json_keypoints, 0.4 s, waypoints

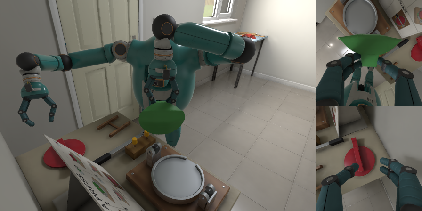R 542 -397 152, 46 34 -82, 60 -80 0, 49, tips 0 -33 146, 12 32 147, -12 32 147. L 485 63 270, 7 2 -100, 24 -97 0, 34, tips 0 27 146, 12 -24 147, -12 -24 147. Base. Camera 1030 137 579, -85 -13 -51, -17 98 4
{"right": {"points": [486.3, -437.9, 250.5, 521.1, -369.1, 152.4, 562.3, -424.0, 152.5], "thumb": [0.0, -33.3, 145.7], "index": [11.5, 32.4, 146.6], "middle": [-11.5, 32.4, 146.6]}, "left": {"points": [476.7, 60.2, 389.3, 491.3, 36.6, 269.5, 478.3, 88.5, 269.7], "thumb": [0.0, 26.6, 145.7], "index": [11.5, -23.9, 146.8], "middle": [-11.5, -24.2, 146.8]}, "base": [0.0, 0.0, 0.000]}

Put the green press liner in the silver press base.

{"right": {"points": [486.3, -438.0, 250.6, 521.0, -369.2, 152.4, 562.2, -424.1, 152.5], "thumb": [0.0, -33.0, 145.3], "index": [11.5, 32.3, 146.9], "middle": [-11.5, 32.3, 146.9]}, "left": {"points": [523.7, 128.4, 386.3, 528.4, 108.3, 266.5, 537.0, 146.9, 266.9], "thumb": [0.0, 21.1, 144.2], "index": [11.5, -19.2, 145.8], "middle": [-11.5, -19.3, 145.9]}, "base": [0.0, 0.2, 0.000]}
